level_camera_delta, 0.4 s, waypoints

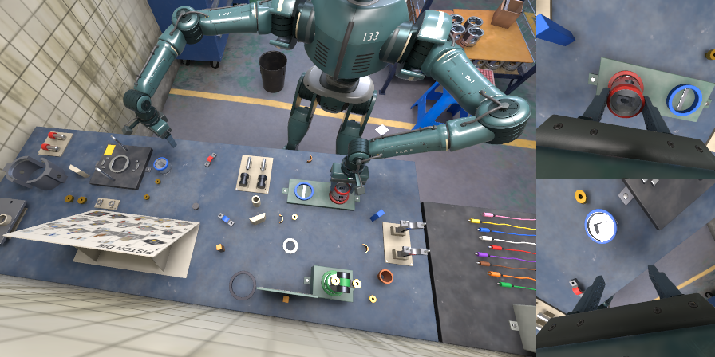R -430 775 529, -1 100 1, -80 -1 60, 76. L 234 808 322, -2 99 -14, -99 0 14, 56. Base. Camera 1697, -3 91 41, 100 4 0

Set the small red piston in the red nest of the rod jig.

R500500500 L500504496513500499492 B500500500
